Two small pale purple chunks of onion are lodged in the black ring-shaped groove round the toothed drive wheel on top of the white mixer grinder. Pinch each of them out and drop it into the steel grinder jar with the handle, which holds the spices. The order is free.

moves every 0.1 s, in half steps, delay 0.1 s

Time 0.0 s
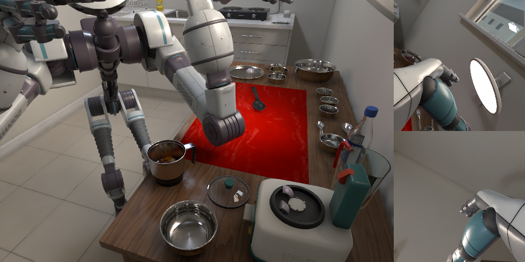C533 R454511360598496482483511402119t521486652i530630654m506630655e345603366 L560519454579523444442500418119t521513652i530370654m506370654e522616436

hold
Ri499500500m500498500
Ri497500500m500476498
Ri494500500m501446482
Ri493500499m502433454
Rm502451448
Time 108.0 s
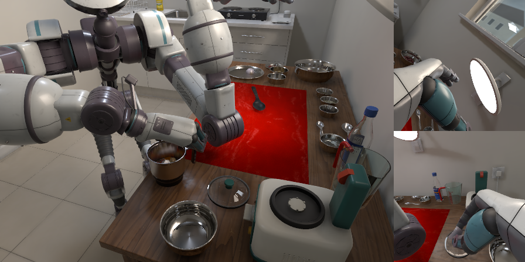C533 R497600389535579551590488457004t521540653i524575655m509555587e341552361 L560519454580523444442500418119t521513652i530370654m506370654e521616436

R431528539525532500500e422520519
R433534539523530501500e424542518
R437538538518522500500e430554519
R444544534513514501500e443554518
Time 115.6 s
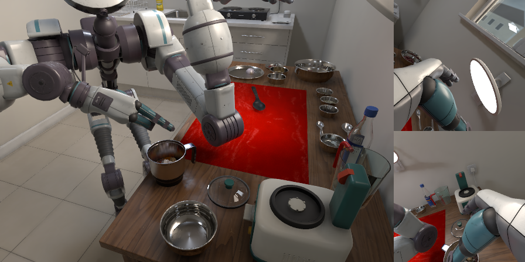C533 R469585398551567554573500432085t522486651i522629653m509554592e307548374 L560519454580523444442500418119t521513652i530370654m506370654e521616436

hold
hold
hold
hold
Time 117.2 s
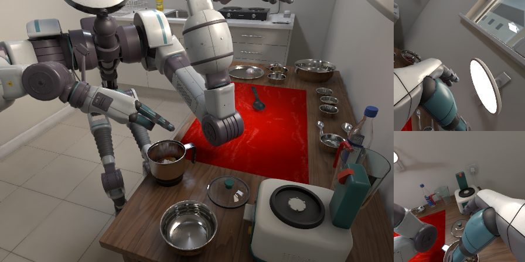C533 R469585398551567555573500432085t522486651i522629653m509554592e307548374 L560519454580523444442500418119t521513652i530370654m506370654e521616436

hold
hold
hold
hold
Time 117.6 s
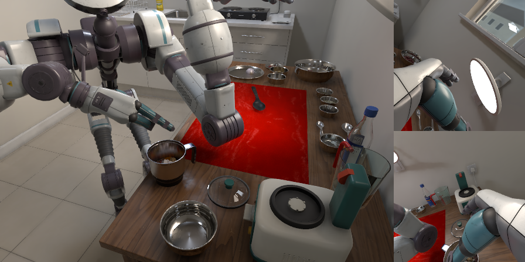C533 R469585398551567555573500432085t522486651i522629653m509554592e307548374 L560519454580523444442500418119t521513652i530370654m506370654e521616436

hold
hold
hold
hold
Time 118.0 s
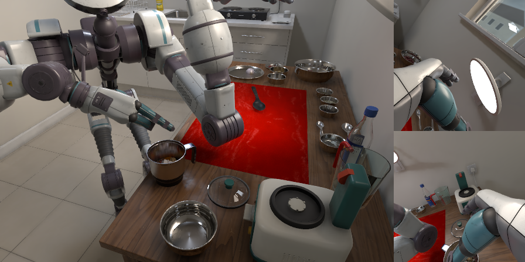C533 R469585398551567555573500432085t522486651i522629653m509554592e307548374 L560519454580523444442500418119t521513652i530370654m506370654e521616436

hold
hold
hold
hold
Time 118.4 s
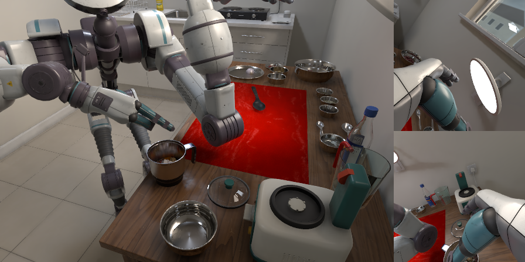C533 R469585398551567555573500432085t522486651i522629653m509554592e307548374 L560519454580523444442500418119t521513652i530370654m506370654e521616436

hold
hold
hold
hold
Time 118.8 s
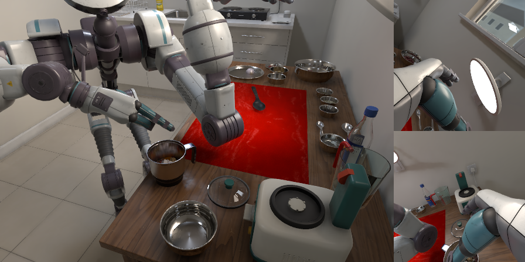C533 R469585398551567555573500432085t522486651i522629653m509554592e307548374 L560519454580523444442500418119t521513652i530370654m506370654e521616436

hold
hold
hold
hold
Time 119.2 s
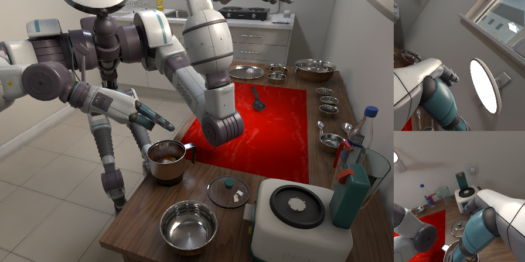C533 R469585398551567555573500432085t522486651i522629653m509554592e307548374 L560519454580523444442500418119t521513652i530370654m506370654e521616436

hold
hold
hold
hold
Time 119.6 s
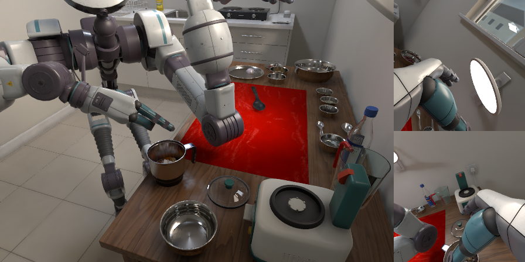C533 R469585398551567555573500432085t522486651i522629653m509554592e307548374 L560519454580523444442500418119t521513652i530370654m506370654e521616436

hold
hold
hold
hold
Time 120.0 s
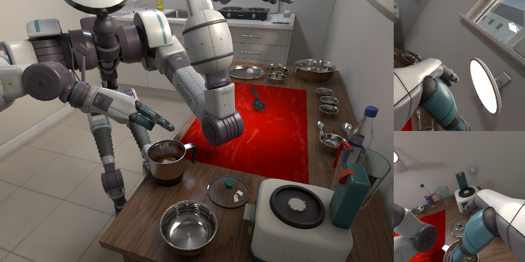C533 R469585398551567555573500432085t522486651i522629653m509554592e307548374 L560519454580523444442500418119t521513652i530370654m506370654e521616436

hold
hold
hold
hold
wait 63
done
